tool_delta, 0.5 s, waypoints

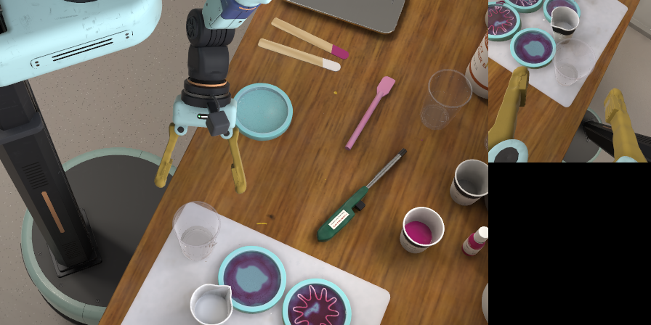R -18 1067 462, -5 71 -70, -100 0 7, 100. Camera 1189, 4 91 42, 100 -4 0

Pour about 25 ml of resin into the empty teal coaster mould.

R508500464499500500500
